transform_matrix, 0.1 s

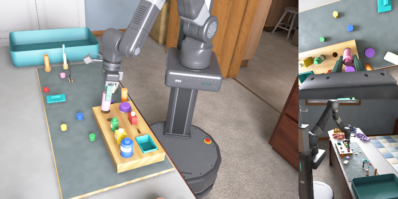R 386 -353 831, 5 -12 -99, -94 -34 0, 32. Base. Camera 1246 -162 1400, -83 -3 -55, -8 99 8
matrix: 0.338 -0.940 0.046 0.386 -0.932 -0.341 -0.122 -0.353 0.130 -0.001 -0.991 0.831; gripper: 0.032
base: 0.000 0.000 0.000

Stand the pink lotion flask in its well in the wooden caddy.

matrix: 0.338 -0.940 0.044 0.386 -0.931 -0.341 -0.133 -0.353 0.140 0.004 -0.990 0.829; gripper: 0.029
